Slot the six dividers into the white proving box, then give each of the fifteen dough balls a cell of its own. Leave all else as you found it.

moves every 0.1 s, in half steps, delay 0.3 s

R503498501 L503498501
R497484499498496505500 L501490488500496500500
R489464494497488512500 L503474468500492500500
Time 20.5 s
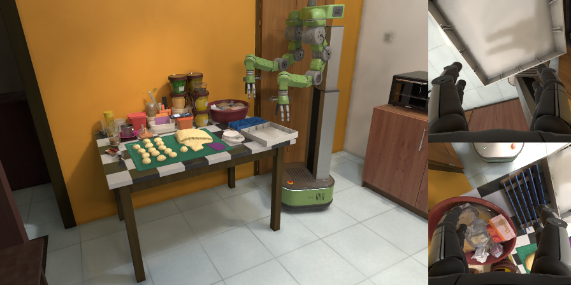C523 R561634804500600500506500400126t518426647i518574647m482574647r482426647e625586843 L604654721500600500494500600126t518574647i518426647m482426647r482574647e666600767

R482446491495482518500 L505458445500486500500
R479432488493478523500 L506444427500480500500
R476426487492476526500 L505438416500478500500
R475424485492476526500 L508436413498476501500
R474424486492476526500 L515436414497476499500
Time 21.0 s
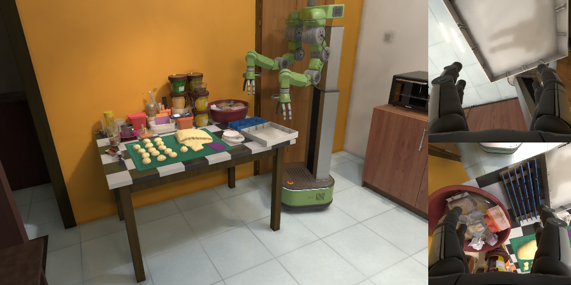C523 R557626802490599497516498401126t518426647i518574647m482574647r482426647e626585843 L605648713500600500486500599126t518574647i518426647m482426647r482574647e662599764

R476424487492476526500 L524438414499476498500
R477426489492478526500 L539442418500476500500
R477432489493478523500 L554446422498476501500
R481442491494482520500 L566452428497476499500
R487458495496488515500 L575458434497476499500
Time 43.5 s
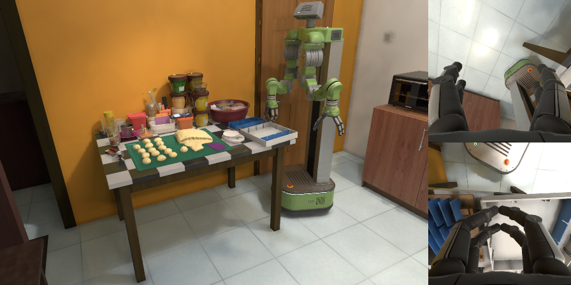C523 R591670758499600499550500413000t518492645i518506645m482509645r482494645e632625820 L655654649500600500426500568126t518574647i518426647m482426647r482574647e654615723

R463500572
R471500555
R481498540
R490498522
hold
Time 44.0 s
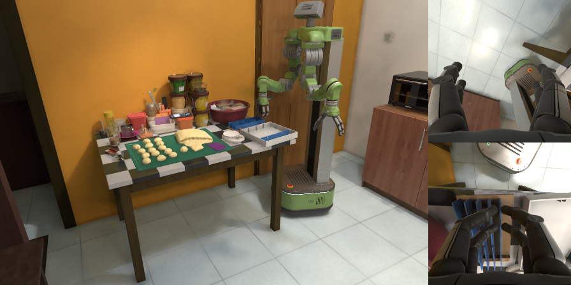C523 R580670779499600499548500412005t518490647i518510646m482510646r482490646e634625832 L655654649500600500426500568126t518574647i518426647m482426647r482574647e655615722

R501500502
hold
hold
R500506500500502500500
R499512498
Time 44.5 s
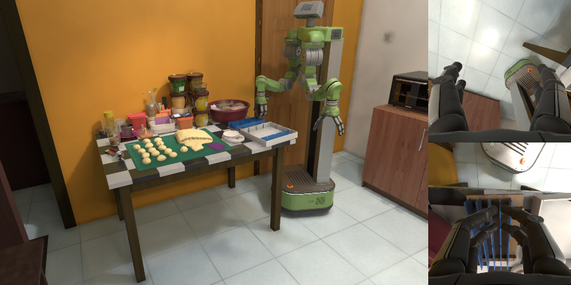C523 R578670783499600500548500413005t518490647i518510646m482510646r482490647e634625833 L655654649500600500426500568126t518574647i518426647m482426647r482574647e655615722

R499514498
R499514498
R497514499
R497514499
R498514501
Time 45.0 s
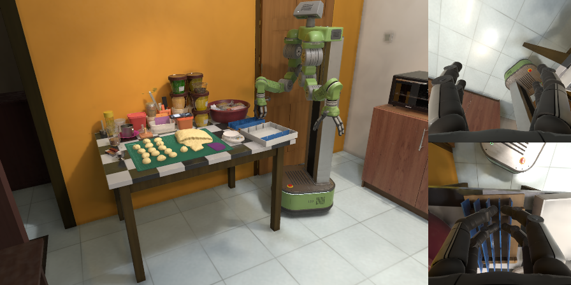C523 R577672782499600500548500412005t518490647i518510646m482510646r482490647e634626833 L655654649500600500426500568126t518574647i518426647m482426647r482574647e655615722

R498512501
R500510500
R500506500
hold
Rm500501501r500499500
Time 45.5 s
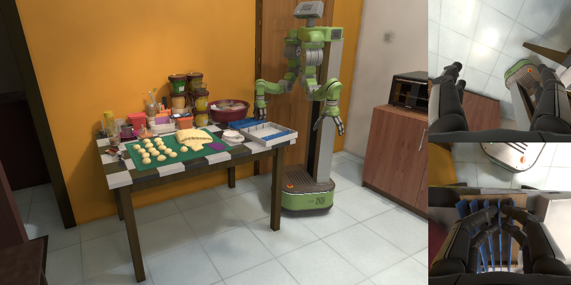C523 R576676781499600500548500412004t518490647i518510646m482510646r482490647e633627833 L655654649500600500426500568126t518574647i518426647m482426647r482574647e655615722

hold
Ri500502501
Rt500503500i500499501m500498501r500502501
Rt500505500i500496500m500495500r500504500
Rt500505500i500496500
Rt500503499i500496498m500495498r500505498
Rt500510494i500485492m500484491r500515492
Rt500517490i500475486m500474485r500525486
Rt500519488i500473483m500472482r500528483
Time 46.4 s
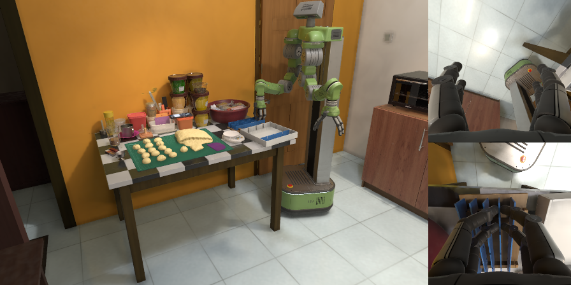C523 R576676781499600500548500412000t518492647i518508647m482508647r482492647e633628832 L655654649500600500426500568126t518574647i518426647m482426647r482574647e654615722

Rt500518490i500473484m500473484
hold
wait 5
R501498502
R501486502
R501472502
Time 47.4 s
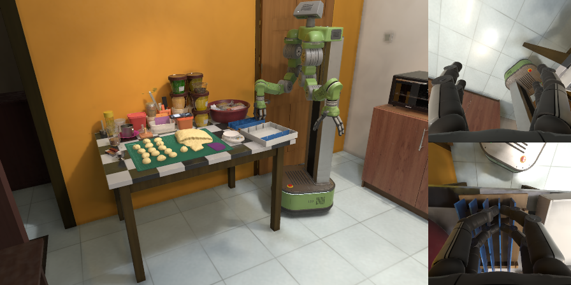C523 R576677781499600500548500412000t518494646i518506646m482506646r482493646e633628833 L655654649500600500426500568126t518574647i518426647m482426647r482574647e654615722

R501462502
R501456502
R503456497
R509462487
R523478463
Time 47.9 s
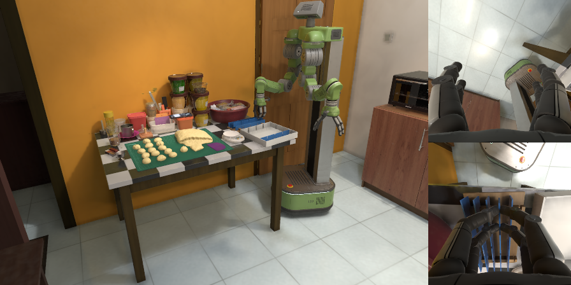C523 R576671781499600500548500412000t518494646i518506646m482506646r482493646e633626832 L655654649500600500426500568126t518574647i518426647m482426647r482574647e654615722

R536492439500498500500
R546500424
R549502416500498500500
R550502413
R551502410497496499500
